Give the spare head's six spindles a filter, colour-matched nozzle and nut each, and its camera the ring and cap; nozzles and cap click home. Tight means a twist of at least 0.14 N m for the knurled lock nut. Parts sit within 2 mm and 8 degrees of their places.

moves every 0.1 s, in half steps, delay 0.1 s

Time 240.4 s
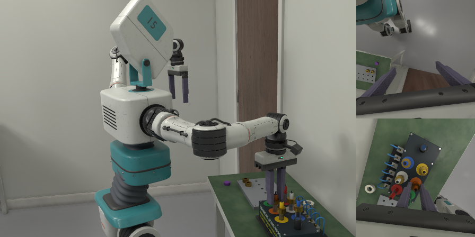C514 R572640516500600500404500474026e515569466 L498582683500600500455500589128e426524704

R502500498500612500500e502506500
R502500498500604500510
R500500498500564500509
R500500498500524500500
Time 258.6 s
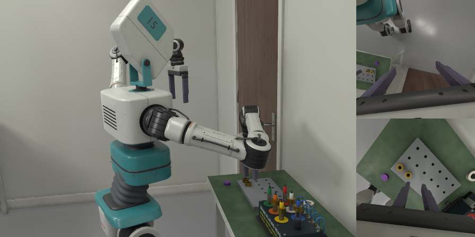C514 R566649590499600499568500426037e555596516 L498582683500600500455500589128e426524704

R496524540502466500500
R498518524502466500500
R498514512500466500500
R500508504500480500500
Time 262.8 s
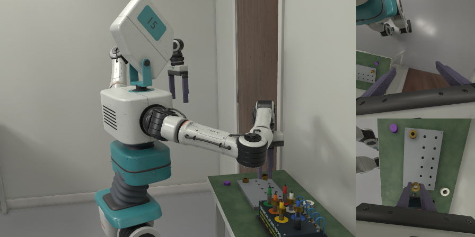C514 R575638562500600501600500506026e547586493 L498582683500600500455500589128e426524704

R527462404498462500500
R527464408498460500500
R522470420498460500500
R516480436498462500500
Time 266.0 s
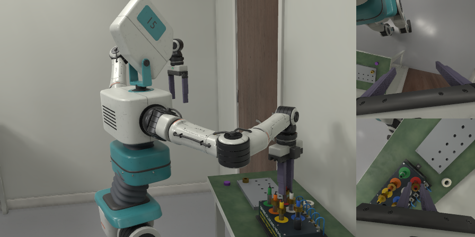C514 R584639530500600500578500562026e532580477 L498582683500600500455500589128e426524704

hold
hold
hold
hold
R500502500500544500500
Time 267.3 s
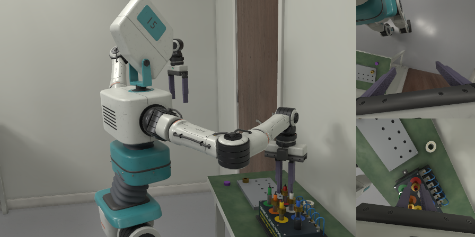C514 R584639530500600500576500435026e532580477 L498582683500600500455500589128e426524704

R504504500500604500500
R504504500500602498500
R504504500500602498500
R504504498500604500500
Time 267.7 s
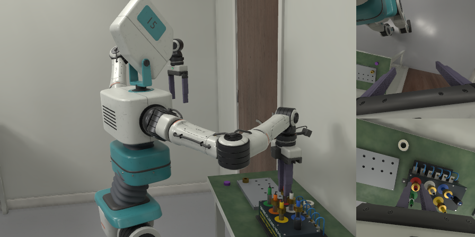C514 R584639531500600500509500400026e532580477 L498582683500600500455500589128e426524704

R502504498500604500500
R502504498500604500500e500492498
R502504498500604500500
R502504498500604500500
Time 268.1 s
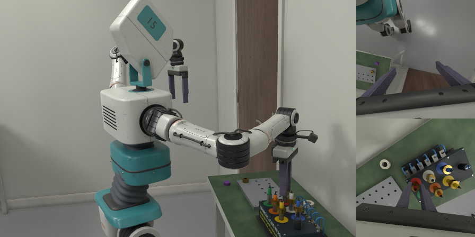C514 R584640531500600500437500422026e532580477 L498582683500600500455500589128e426524704

R502504498500604500500
R502504498500604500500
R502504498500604500500
R502504498500604500500
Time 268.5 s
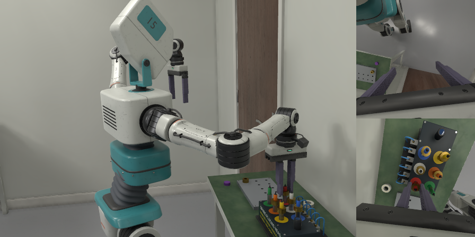C514 R584640531500600500401500489026e532580476 L498582683500600500455500589128e426524704

R502504498500596500500
R502504498500560500500
R502504498500522500500
hold
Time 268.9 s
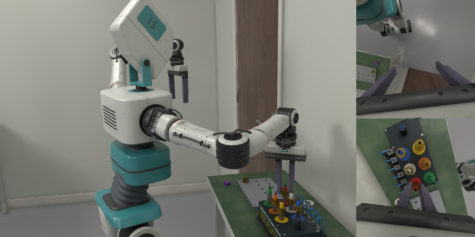C514 R584640531500600500410500543026e532580476 L498582683500600500455500589128e426524704

hold
R500500500
hold
hold
hold
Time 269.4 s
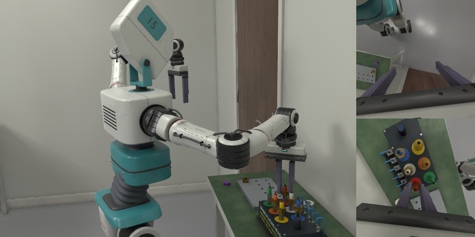C514 R584640531500600500410500544026e532580476 L498582683500600500455500589128e426524704

R500500500500500500510
R500500500500500500509
hold
hold
R500500500500496500500
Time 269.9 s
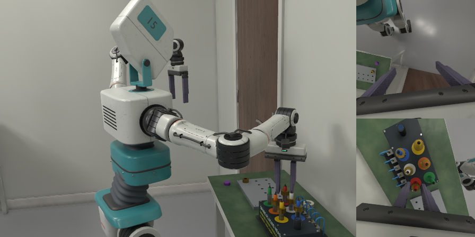C514 R584640531500600500410500544035e532580476 L498582683500600500455500589128e426524704

R502502500500462500500
R502504498500420500500
R502502498500396500500
R500500500500390500500
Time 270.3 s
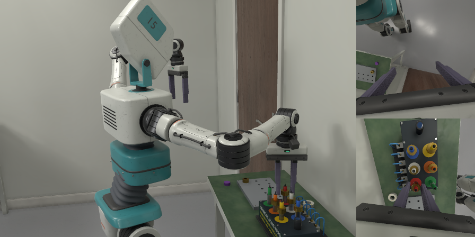C514 R584640530500600500400500506035e532580477 L498582683500600500455500589128e426524704

R500500502500390500500
R500500500500390500500
R500500498500390500500
R500500500500390500500
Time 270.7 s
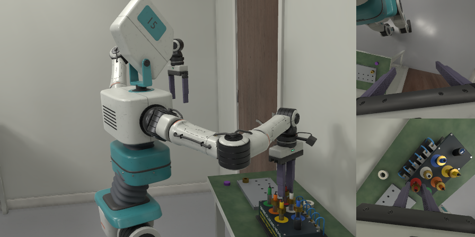C514 R584640531500600500428500430035e532581477 L498582683500600500455500589128e426524704

R500500500500390498500
R500500500500390498500
R500500500500390500500
R500500500500390500500
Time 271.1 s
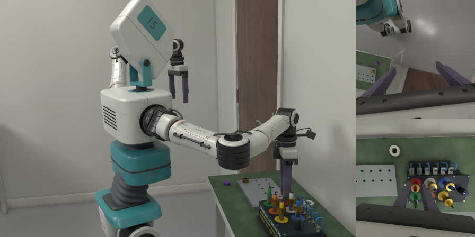C514 R584640530500600500502500400035e532581477 L498582683500600500455500589128e426524704

R500500500500390500500
R500500500500390500500
R500500500500388500500
R500500500500388500500e500492498
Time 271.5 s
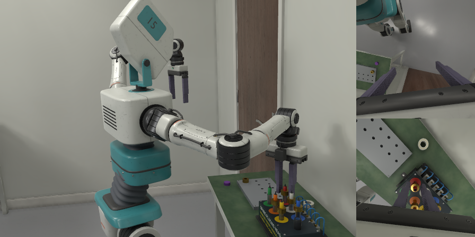C514 R584640531500600500575500434035e532581477 L498582683500600500455500589128e426524704

R498500500500390500500
R500500500500390500500
R500502500500390500500
R500500500500390500500
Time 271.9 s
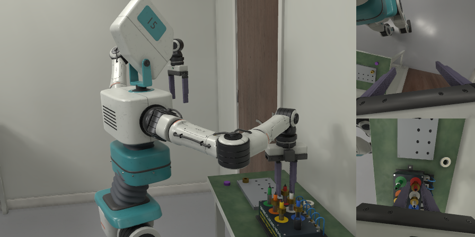C514 R584640530500600500599500512035e532580476 L498582683500600500455500589128e426524704

R500500500500390500500
R500500500500390500500
R500500500500390500500
R500500500500390500500
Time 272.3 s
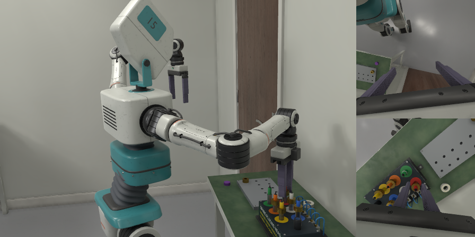C514 R584640530500600500559500581035e532580476 L498582683500600500455500589128e426524704

R500500500500390500500
R500500500500390500500
R500500500498390500500
R500500500498392500500
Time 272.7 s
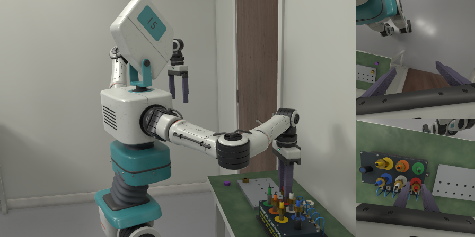C514 R584640530500600500480500598035e532580476 L498582683500600500455500589128e426524704

R500500500500426500500
R500500500500470500500
hold
R500500500500500500482
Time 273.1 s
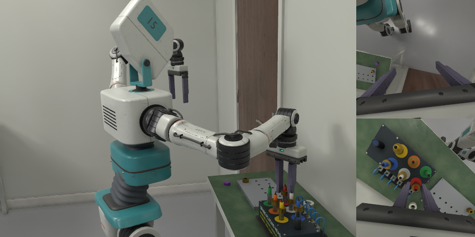C514 R584640531500600500441500580035e532581477 L498582683500600500455500589128e426524704

hold
hold
R500500500500502500500
hold
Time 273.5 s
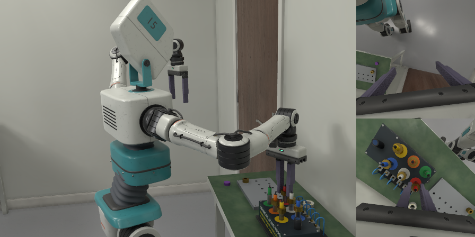C514 R584640531500600500441500580026e532581477 L498582683500600500455500589128e426524704

hold
R502500498500546500500
R502500498500592500500
R502500498500610500500
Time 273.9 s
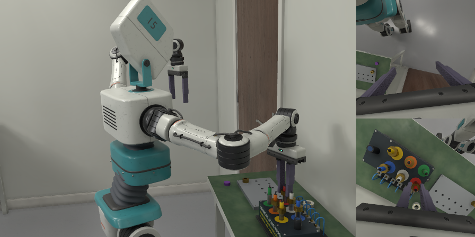C514 R584640531500600500461500592026e532581477 L498582683500600500455500589128e426524704

R502500498500612500500e502492500
R502500498500612500500
R502500498500612500500
R502500498498612500500
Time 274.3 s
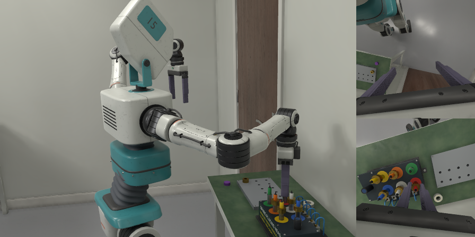C514 R584640531500600500541500591026e532580477 L498582683500600500455500589128e426524704

R502500498498612500500
R502500498500612500500
R502500498500610500500
R502500498498612500500
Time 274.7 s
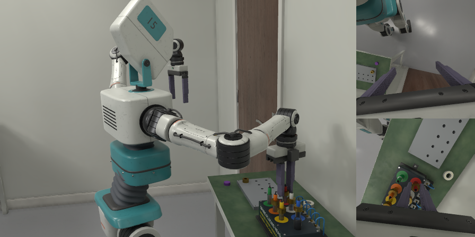C514 R584640531500600500595500531025e532580477 L498582683500600500455500589128e426524704

R502500498498612500500
R502500498500612500500
R502500498500612500500
R502500498498612500500
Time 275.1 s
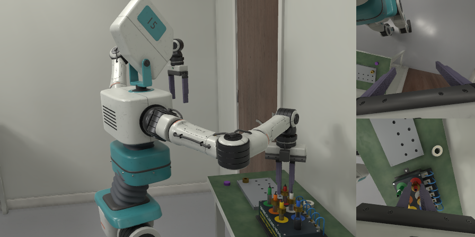C514 R584640531500600500587500451025e532580476 L498582683500600500455500589128e426524704

R502500498498612500500
R502500498500612500500
R502500498500612500500
R502500498500612500500
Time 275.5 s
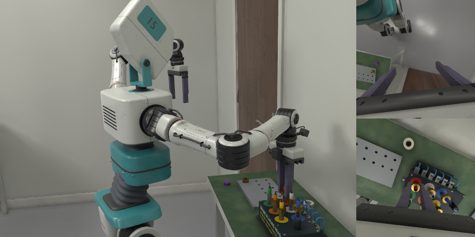C514 R584640531500600500523500403025e532581477 L498582683500600500455500589128e426524704

R502500498500612500500
R502500498500612500500e502492500
R502500498500612500500
R502500498498612500500
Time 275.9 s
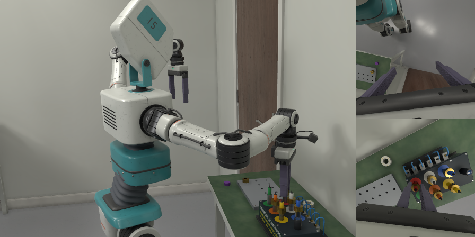C514 R584640531500600500444500417025e532580477 L498582683500600500455500589128e426525704

R502500498498612500500
R502500498500612500500
R502500498500612500500
R502500498498612500500
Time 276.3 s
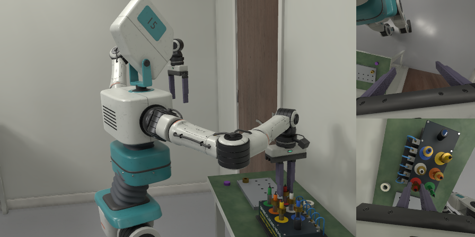C514 R584640531500600501401500485025e532580476 L498582683500600500455500589128e426525704

R502500498498604500510
R502500498500566500500
hold
hold
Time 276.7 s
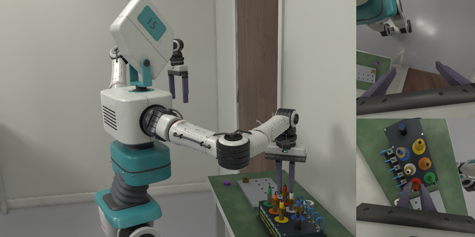C514 R584640531500600500410500544033e532581477 L498582683500600500455500589128e426525704

R500500500500492500500
R500500500500454500500
R500500500500414500500
R500500500500394500500
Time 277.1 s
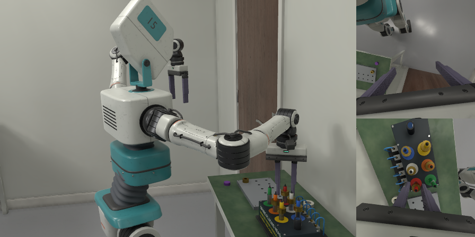C514 R584640530500600500402500522035e532581476 L498582683500600500455500589128e426525704

R500500502500390500500
R500500500500390500500
R500500500500390500500
R500500500500390500500
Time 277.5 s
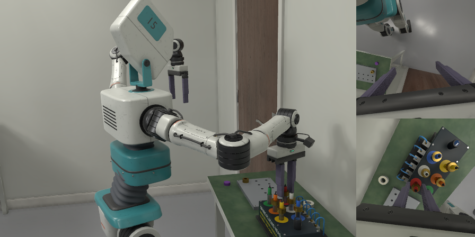C514 R584640530500600500418500443035e532581477 L498582683500600500455500589128e426525704

R500500500500390500500
R500500500500390498500
R500500500500390498500
R500500500500390500500e500492498
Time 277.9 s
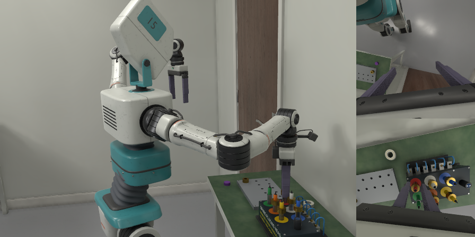C514 R584640531500600500486500401035e532581477 L498582683500600500455500589128e426525704

R500500500500390500500
R500500500500390500500
R498500500500388500500
R500500500500390500500
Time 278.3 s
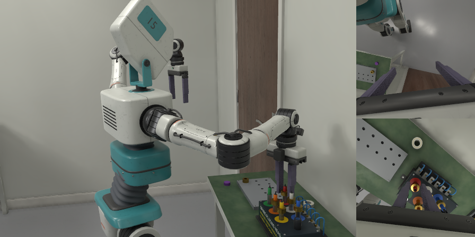C514 R584640530500600500563500423035e532580477 L498582683500600500455500589128e426525704

R500500500500390500500
R500500500500390500500
R500500500500390500500
R500500500500390500500
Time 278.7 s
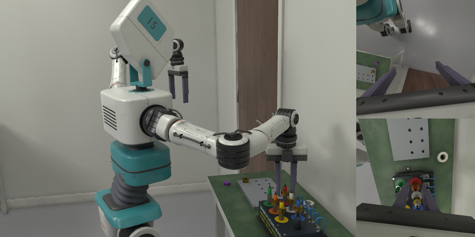C514 R584640530500600500600500494035e532580476 L498582683500600500455500589128e426525704

R500500500500390500500
R500500500500390500500
R500500500500390500500
R500500500500390500500
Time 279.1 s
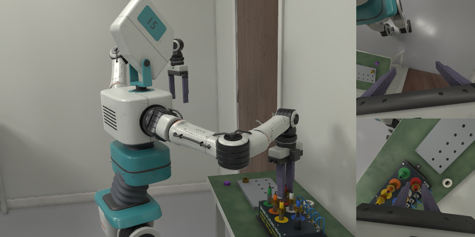C514 R584640530500600500572500570035e532580476 L498582683500600500455500589128e426525704

R500500500498390500500
R500500500498390500500
R500500500500388500500
R500500500500390500500
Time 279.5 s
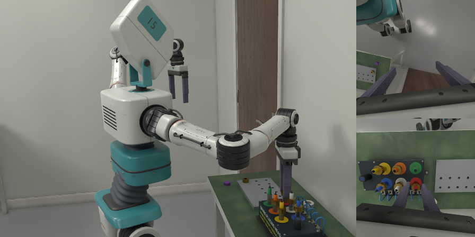C514 R584640531500600500497500600035e532581477 L498582683500600500455500589128e426525704

R500500500500398500500e502492500
R500500500500436500500
R502500500500476500500
hold
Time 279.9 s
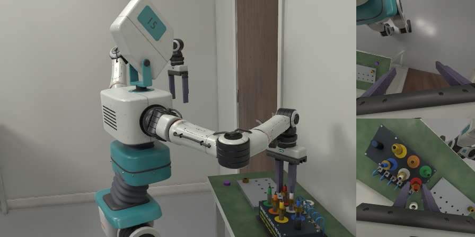C514 R584640530500600500442500581035e532580476 L498582683500600500455500589128e426524704

R500500500500500500481
hold
hold
hold
hold
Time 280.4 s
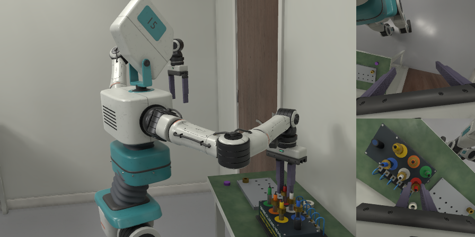C514 R584640531500600500441500581026e532580477 L498582683500600500455500589128e426524704

hold
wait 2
R502500498500548500500
R502500498500594500500
R502500498498610500500
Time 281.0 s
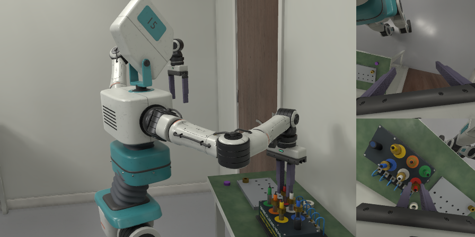C514 R584640531500600500452500588026e532580477 L498582683500600500455500589128e426524704

R500500498498610500500
R500500498500612500500
R502500498500612500500
R502500498500610500500
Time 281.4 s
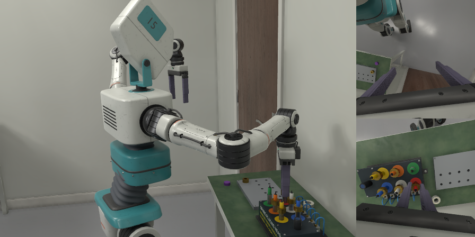C514 R584640531500600500532500595025e532580477 L498582683500600500455500589128e426524704

R502500498500610500500
R502500498500610500500
R502500498498610500500
R502500498498612500500
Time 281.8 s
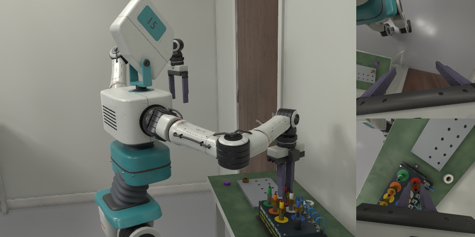C514 R584640531500600501591500541025e532580477 L498582683500600500455500589128e426524704

R502500500500612500500
R502500498500610500500
R502500498500610500500
R502500498498610500500
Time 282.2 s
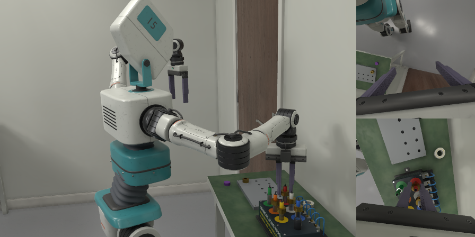C514 R584641531500600500592500460025e532581477 L498582683500600500455500589128e426524704

R502500498498612500500
R502500498500612500500e502492500
R502500498500610500500
R502500498500610500500
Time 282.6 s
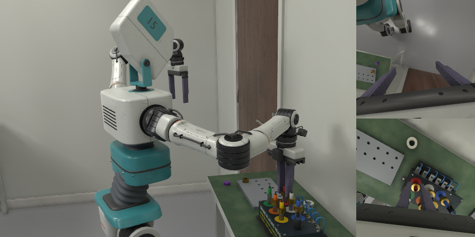C514 R584641531500600500532500405025e532580477 L498582683500600500455500589128e426524704

R502500498500612500500
R502500498500612500500
R502500498500610500500
R502500498498610500500
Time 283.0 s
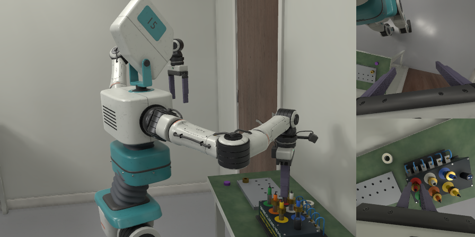C514 R584641531500600500452500412025e532580476 L498582683500600500455500589128e426525704

R502500498498610500500
R502500498500610500500
R502500498498612500500
R502500498498612500500
